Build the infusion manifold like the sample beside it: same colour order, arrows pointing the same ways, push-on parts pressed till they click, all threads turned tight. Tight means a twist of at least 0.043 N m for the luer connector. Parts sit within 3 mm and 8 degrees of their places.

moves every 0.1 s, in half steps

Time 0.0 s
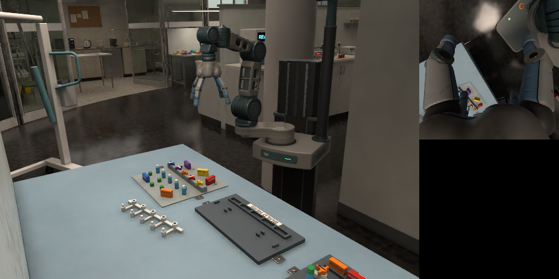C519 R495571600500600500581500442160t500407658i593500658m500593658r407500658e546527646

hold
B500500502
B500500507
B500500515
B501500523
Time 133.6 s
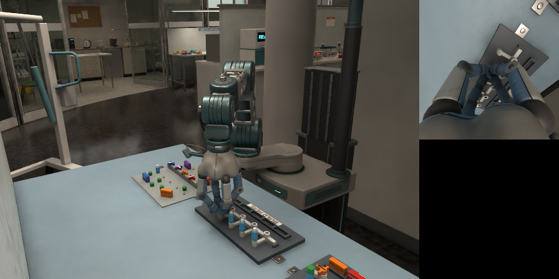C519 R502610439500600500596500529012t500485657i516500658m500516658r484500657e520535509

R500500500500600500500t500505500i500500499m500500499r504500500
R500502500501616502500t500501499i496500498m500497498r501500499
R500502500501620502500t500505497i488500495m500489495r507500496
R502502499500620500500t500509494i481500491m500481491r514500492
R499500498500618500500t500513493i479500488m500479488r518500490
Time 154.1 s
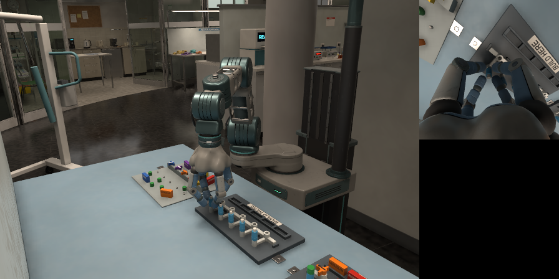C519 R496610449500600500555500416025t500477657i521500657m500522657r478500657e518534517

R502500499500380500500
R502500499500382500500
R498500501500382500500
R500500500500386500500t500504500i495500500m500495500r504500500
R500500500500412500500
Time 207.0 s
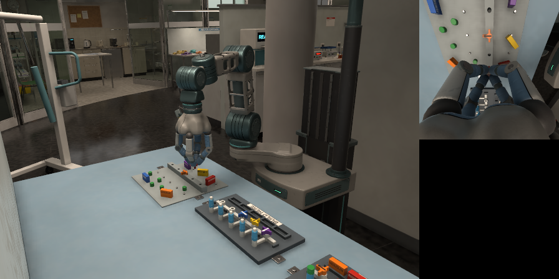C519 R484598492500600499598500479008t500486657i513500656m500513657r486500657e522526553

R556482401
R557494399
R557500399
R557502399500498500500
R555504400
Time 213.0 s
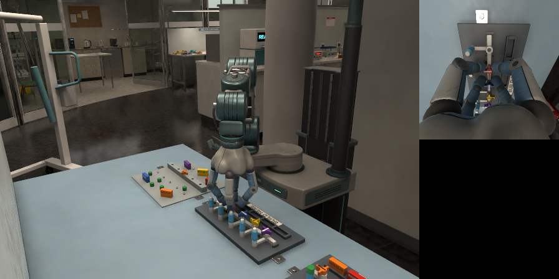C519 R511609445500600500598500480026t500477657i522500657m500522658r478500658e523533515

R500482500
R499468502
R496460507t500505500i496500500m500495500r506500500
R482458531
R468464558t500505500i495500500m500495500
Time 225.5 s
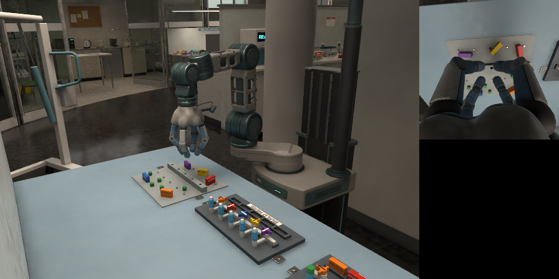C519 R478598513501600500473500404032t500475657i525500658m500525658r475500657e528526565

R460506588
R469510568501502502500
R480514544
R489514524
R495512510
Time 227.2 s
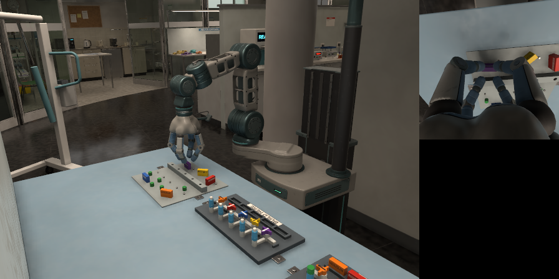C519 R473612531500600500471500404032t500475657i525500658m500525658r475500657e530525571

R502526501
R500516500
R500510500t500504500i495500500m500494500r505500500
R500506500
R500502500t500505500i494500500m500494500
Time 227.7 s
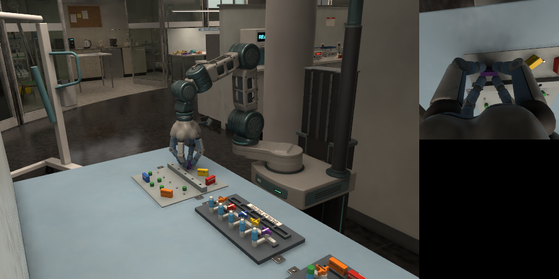C519 R474615531500600500471500404024t500478657i522500658m500521658r479500657e529526570

Rt500505500i494500500m500494500r505500500
Rt500505500i499500499m500499499r505500500
Rt500501499i496500498m500496498r503500499
Rt500503497i491500495m500491495r507500496
Rt500506496i487500494m500487494r510500494
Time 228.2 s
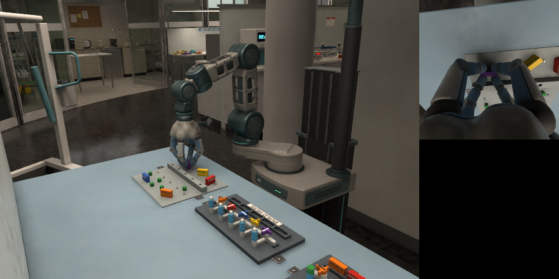C519 R474615531500600500471500404020t500480657i520500657m500519658r480500658e529526570

Ri489500495
Rm500489495
hold
hold
R500492500
R500482500
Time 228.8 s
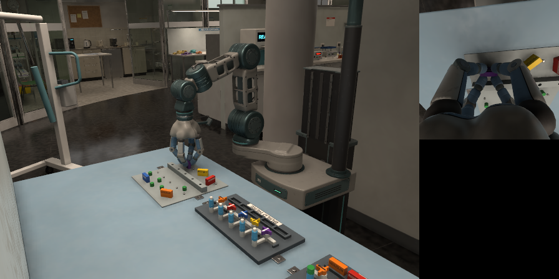C519 R474614531500600500471500404018t500481656i519500657m500518657r481500657e529526570

R499468498
R503458495
R514450477
R526446454
R543460428502498499500
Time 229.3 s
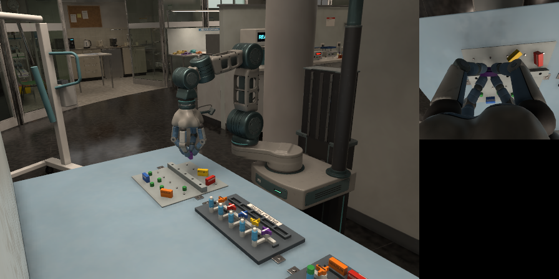C519 R476603526500600500471500404018t500481656i519500657m500518657r481500657e532525571

R554478410
R559492400499498498500
R559496398499498498500
R559500400500496500500
R561502400
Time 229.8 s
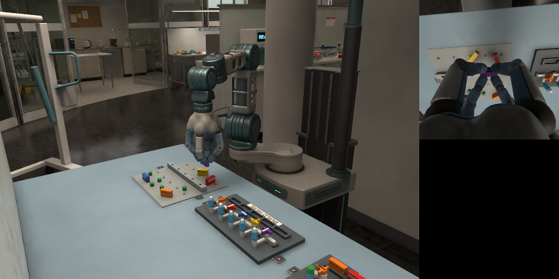C519 R491600502500600501473501404018t500481656i519500657m500518657r481500657e529526562

R561500400498496499500
R559500400
R559500400
R559500398500498500500
R559500400500496500500e492506419
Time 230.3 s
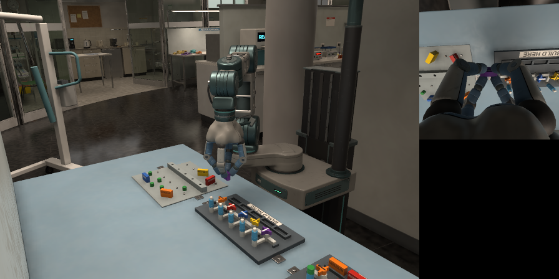C519 R507600475500600501475500403018t500481656i519500657m500518657r481500657e526526544

R559500400
R559500400498496499500
R559500398
R559502400498498501500
R560500402498498501500
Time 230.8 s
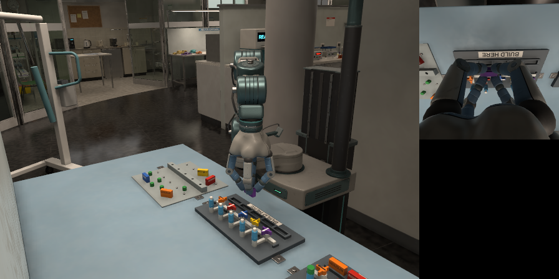C519 R524601446500600501477501403018t500481656i519500657m500518657r481500657e528529520

R559502400
R558504403498498501500
R551510413
R543516428498498501500
R528522454
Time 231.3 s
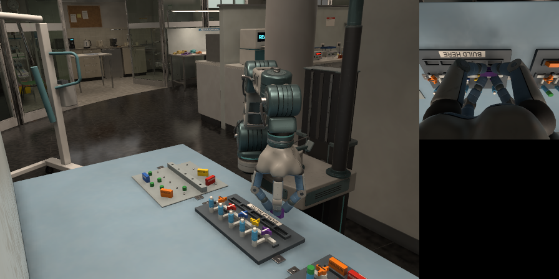C519 R538603424500600500479500402018t500481656i519500657m500518657r481500657e535535497

R515524474
R505518490
R501510498
hold
R501502502
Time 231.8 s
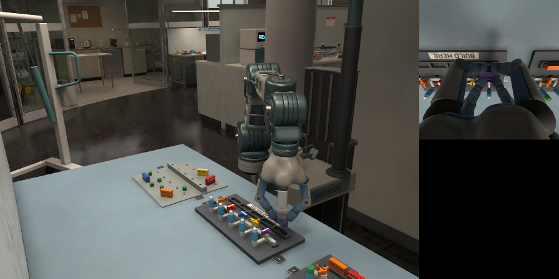C519 R539606422500600500479500402018t500481656i519500657m500518657r481500657e536536494

R500502500
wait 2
Rt500505498m501489495
Rm501489495
R502504501495500504500m501489495
R504512501486500509500m501489495
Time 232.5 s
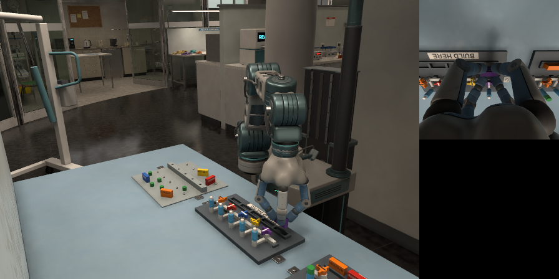C519 R539607422499600499479498402018t500481656i519500657m500518657r481500656e536536495

R505518503479500515500m501489495
R504518505479500515500m501489495
R504516505485500511500m502489495
R501512504m502489495
R501508504m502489495
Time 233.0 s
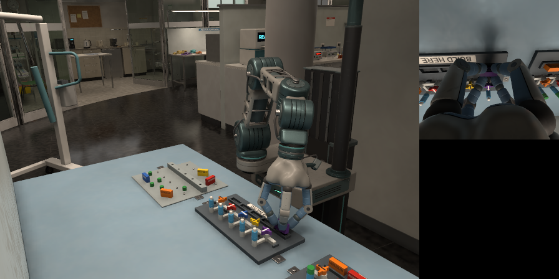C519 R540611422490598485480483404018t500481656i519500657m500518657r481500656e539533502

R502504506m502489495
R502502506505500496500m502489495
R498502499515500489500m502489495e487520472
R496502493523498485500i489500495m502489495
R493504492521498485500m502489495
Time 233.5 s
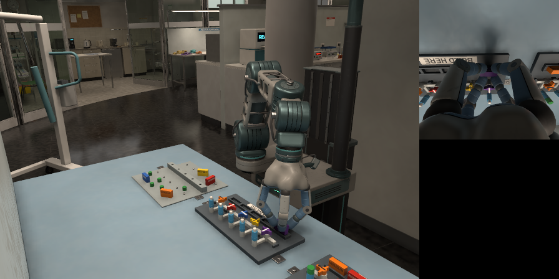C519 R540612423496600493479493402018t500481656i519500657m500518657r482500656e537536498

R496504493514500490500m502489495
Rm502489495
Rm502489495
R500498500500500500500m502489495
Rm502489495
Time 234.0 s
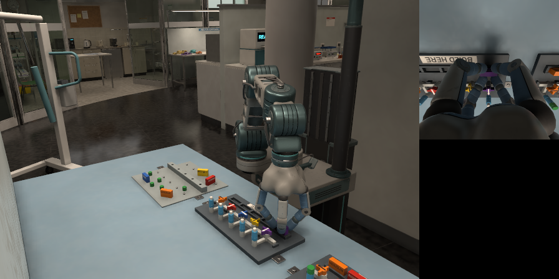C519 R539612422500600500479500402018t500481656i519500657m500518657r482500656e535538494

Rm502489495
R500500500m502489495r508500497
R500504500m502489495
R500508500t500504498i492500496m501492496r506500497
Rt500501500i497500499m500497499r502500499
Rt500499500i501500500m500501500r499500500
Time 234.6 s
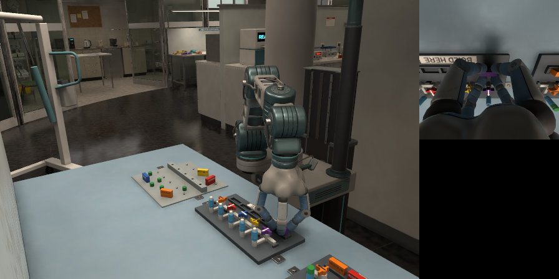C519 R539613422500600500479500402019t500481657i519500657m500518657r481500657e535538493

Rt500497500i503500500m500503500r497500500
Rt500495500i505500500m500505500r495500500
Rt500491500i509500500m500510500r491500500
Rt500493500i508500500r493500500
Rt500497501i504500500m500505500
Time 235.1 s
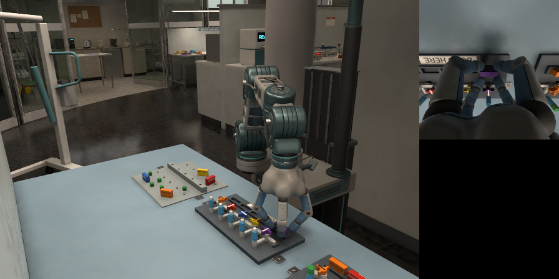C519 R539614422500600500479500402037t500472657i528500657m500527657r473500657e535538493

R500498500m500501500
R500492500
R500482500r500500501
R499466502
R494452508502498499500t500503500i497500500m500497500r503500500
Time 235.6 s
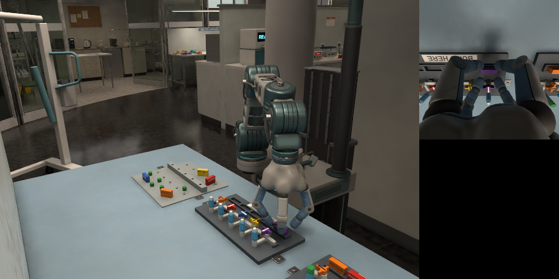C519 R539610422500600499479499402038t500472658i529500657m500529657r471500658e535538494

R481448533502492499500t500504498i495500498m500495498r504500498
R464454561500486500500t500502500i497500500m500498500r503500500
R450470589500482500500t500503499i496500499m500496499r504500499
R441484602500478500500t500499501i502500501m500502501r498500501
R438496607502474499500i501500501m500501501r499500501
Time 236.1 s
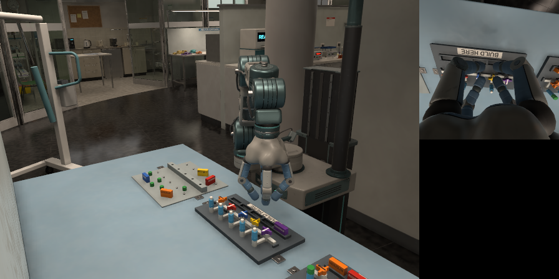C519 R529600439500600499492499400030t500476657i524500657m500524657r475500657e530531511

R437498607502470499500m500501501
R438500607502468499500
R438500607500468500500
R439500609500468500500
R437498609502468499500
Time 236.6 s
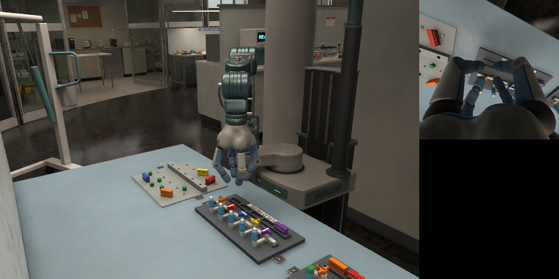C519 R513600467500600499520499402032t500474658i526500658m500526658r474500658e525526538

R437498607502470501500
R438500607502472501500
R438500607502472499500
R438500605502474499500
R442500597502480499500
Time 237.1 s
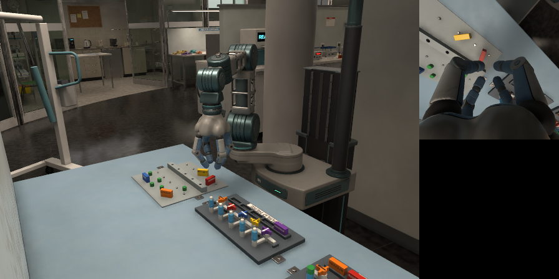C519 R497600495501600499545499411032t500474658i526500658m500526658r474500658e527526559

R451502586501484502500
R464504566501490502500
R474504546
R486506523502498499500
R494508508
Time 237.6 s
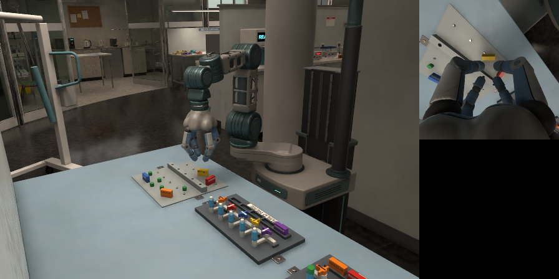C519 R488601510500600500552499415032t500474658i526500658m500526658r474500658e530526568

R498506501
R499504498
hold
hold
hold
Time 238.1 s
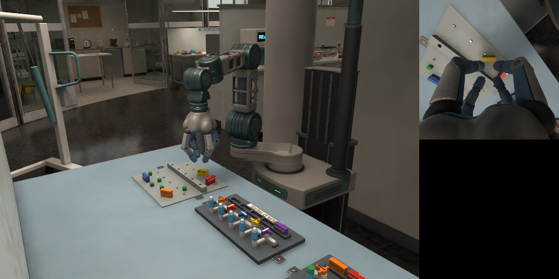C519 R488602510500600500552500415032t500474658i526500658m500526658r474500658e530526567

R503518510
R505536517
R505546517
R503544510
R501538504
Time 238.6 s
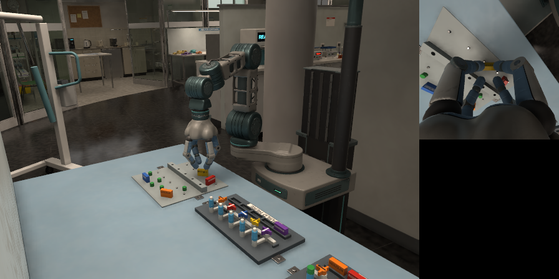C519 R488611513500600500552500415032t500474658i526500658m500526658r474500658e530526568

R501526502
R500516500
R502512499t500505500i495500500m500495500r506500500
hold
Rt500506500i494500500m500495500r506500500
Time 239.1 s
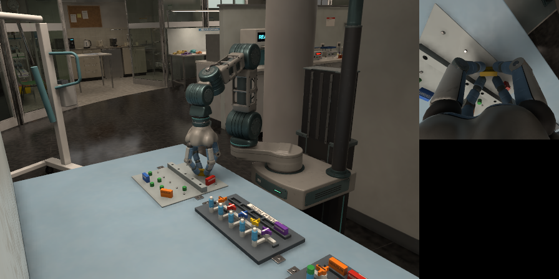C519 R489615513500600500552500415026t500478658i523500658m500522658r478500658e530526567

Rt500506500i494500500m500494500r506500500
Rt500501500i494500500m500494500r501500500
Rt500503498i496500498m500496498r505500498
Rt500506496i492500495m500492495r509500495
Rt500508496i489500494m500489494r513500494
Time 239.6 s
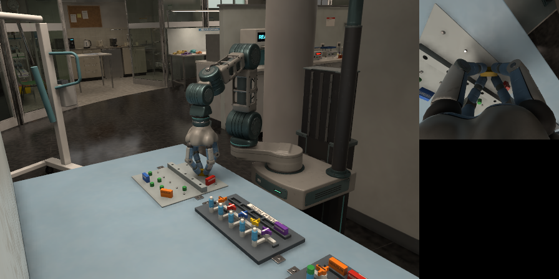C519 R489615513500600500552500415020t500481657i519500658m500520658r481500658e530526567

Rr512500494
Ri490500495
hold
Rr511500495
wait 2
R500492500
R500482500
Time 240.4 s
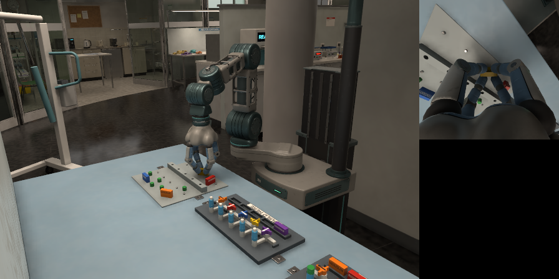C519 R489615513500600500552500415019t500481657i519500657m500519657r481500657e530526567

R500468500
R501456498500502500500
R512446478500506500500
R525446453500512500500
R541462423500518500500
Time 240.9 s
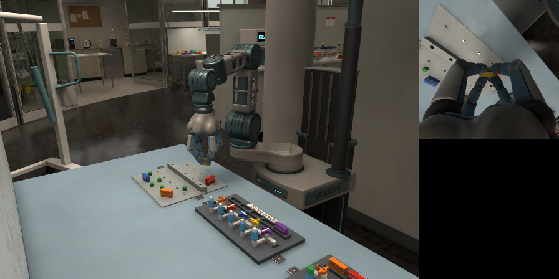C519 R491603509500600500548500412019t500481657i519500657m500519657r481500657e531526568

R550480405500522500500
R556492395502526499500e472498435
R556498395500530500500
R556502397500532500500
R557502393499532498500
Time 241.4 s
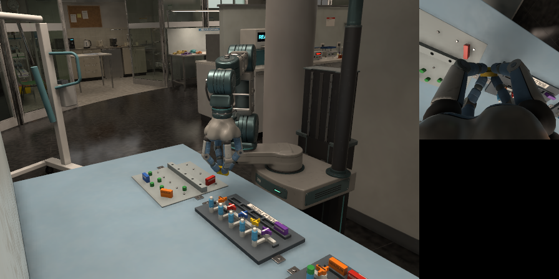C519 R507600480500600501523501403019t500481657i519500657m500519657r481500657e526526551

R557500393498534499500
R556500397498534501500
R556500397498532501500
R556502395498530501500
R556502395498528501500
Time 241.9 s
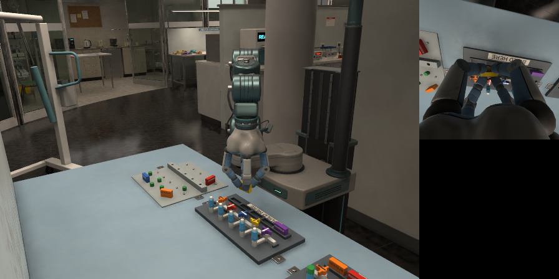C519 R522601452500600500494500400018t500481657i518500657m500519657r481500657e527528526

R554502398500526500500
R549508408499520498500
R541516423498516499500
R528522449
R517524472498504501500
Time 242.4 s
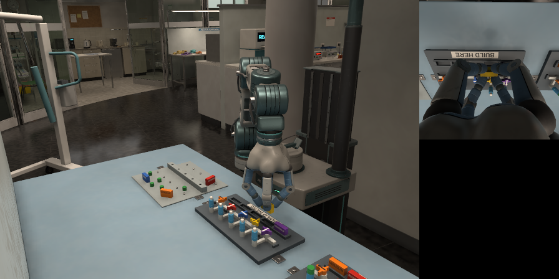C519 R533604433500600501480501402018t500481657i518500657m500519657r481500657e531533505

R505518490t500505498m499489495
R501512498
R500506500
R500504500
hold
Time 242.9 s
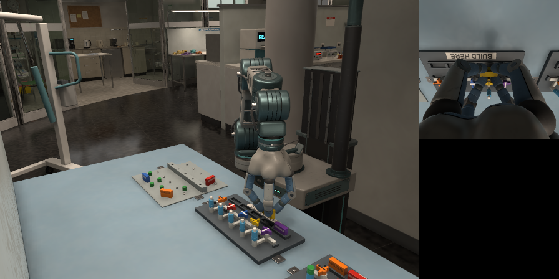C519 R533607432500600500479500402019t500481657i518500657m500519657r481500657e532533503

hold
hold
R502508501490500507500
R505518503479500515500
R504518507477500515500
R502516506481500514500
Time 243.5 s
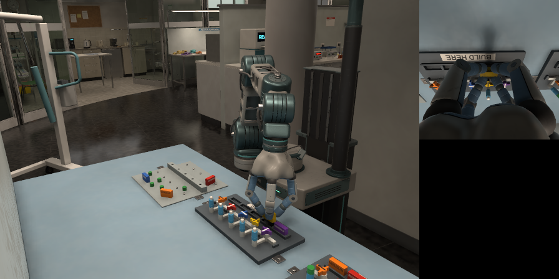C519 R534610432493599489480488403019t500481657i518500657m500519657r481500657e534531509

R501514504
R502510501
R501506504
R500504508
R499504504510500493500
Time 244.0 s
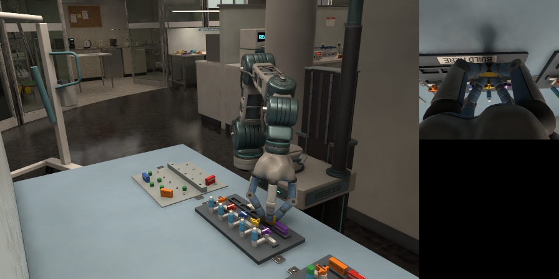C519 R534612433489598485480483403019t500481657i518500657m500519657r481500657e534531512

R496502495519500486500
R495504491523500485500
R495504491519500486500
R496502495
R497500497503500497500
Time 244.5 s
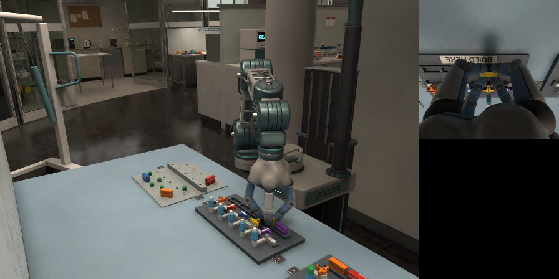C519 R533613432500600500479500402018t500481657i519500657m500518657r481500657e532534503

hold
R500500500
hold
R500502500
R500506500
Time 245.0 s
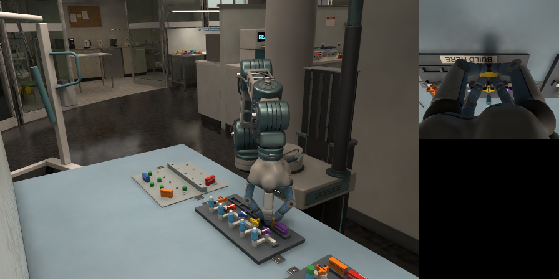C519 R533613432500600500479500402018t500481657i519500657m500518657r481500657e532534502

Rt500503499i495500498m499495498r506500498
Rt500500501i501500500m500501500r501500500
Rt500498500i502500500m500502500r498500500
R500502500t500496500i504500500m500504500r496500500
Rt500491499i508500499m500509499r491500499
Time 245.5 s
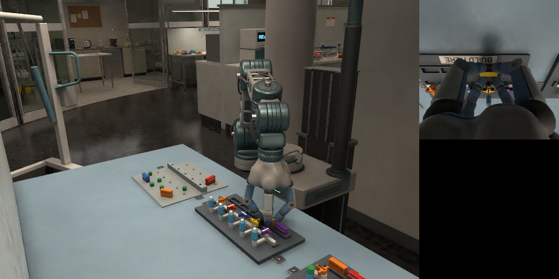C519 R533613432500600500479500402023t500479658i521500657m500521657r479500658e532534502

Rt500491500i509500500m500509500r490500500
Rt500495500i506500500m500506500r494500500
Ri502500500m500502500r498500500
R500494500
R500488500
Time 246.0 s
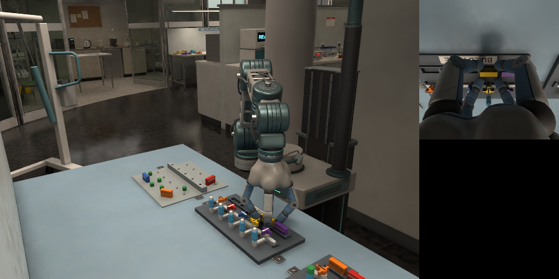C519 R533613432500600500479500402039t500471657i529500657m500529657r471500658e532534502

R500476500
R498462501
R486450510t500501499i499500499m500498499r503500499
R468444524t500504498i494500498m500494498r507500497e486492529
R442452543t500501500i499500500m500499500r502500499e476492543
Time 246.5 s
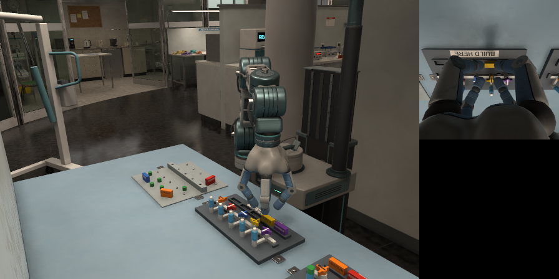C519 R530603434500600500479500402035t500472656i527500656m500527656r474500657e531533506

R420468560t500502500i496500499m500496499r504500499
R408486570t500505498i493500497m500493497r507500497
R405496573i492500497m500492497r508500497
R405500571t500498501i503500501m500503501r497500501
R405500571t500499501i501500501m500501501r499500501
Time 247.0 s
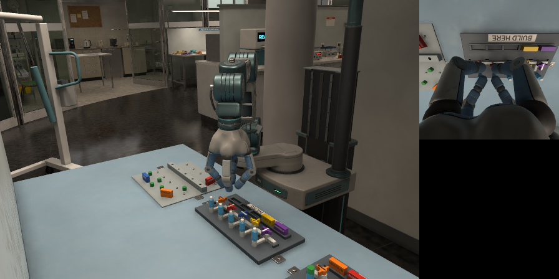C519 R507599451500600499479500402025t500477655i520500654m500520654r481500654e523530521

R405500573t500496502i505500503m500505503r495500503
R405500573t500501500i498500500m500498500r502500500
R405500571t500504499i493500498m500493498r507500498
R405500571t500500501i501500500m500500501r499500500
R405500573t500502499i498500499m500497499r502500499
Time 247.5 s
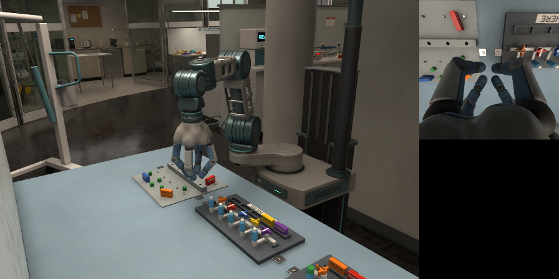C519 R482599470500600500479500402024t500477656i520500655m500520655r481500655e517529533

R405500573501498502500t500498502i506500503m500506503r493500503
R405500571t500498501m500505502
R405500571i504500502r495500502
R405500571e458514521
R405500571
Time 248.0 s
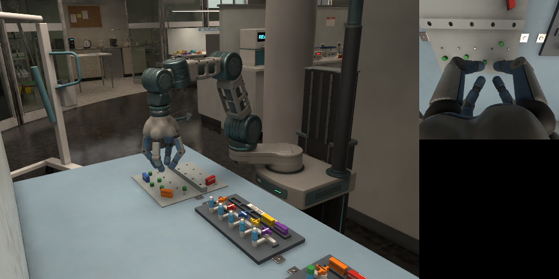C519 R459599487500600500480500402031t500475657i525500657m500525657r475500657e508531539

R412502567500500500500
R421504557
R437508546
R456510534
R476512518
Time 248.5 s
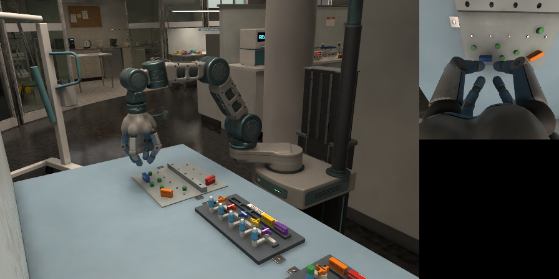C519 R438600503501600500481500402032t500474657i525500657m500525658r474500657e498535542

R492510507
R498508501
hold
R500502500
hold
